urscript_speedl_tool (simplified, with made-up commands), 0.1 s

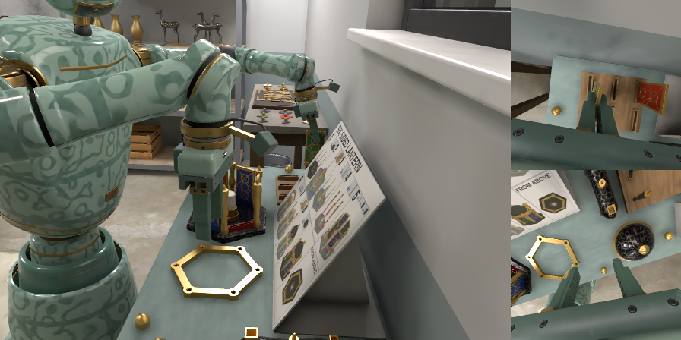R -59 294 516, 1 100 0, -18 0 -98, 52. L 195 361 1151, 30 95 -4, -13 0 -99, 4. Base. Camera 516, 1 38 93, 100 -3 0

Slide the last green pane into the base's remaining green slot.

right: speedl(in_tool([0.000, 0.000, 0.000, 0.00, 0.00, 0.00]), a=5)
right: rq_move(134)
left: speedl(in_tool([-0.054, 0.127, -0.173, -0.23, 0.02, 0.73]), a=5)
left: rq_move(255)
set_base([0.000, 0.000, 0.00])
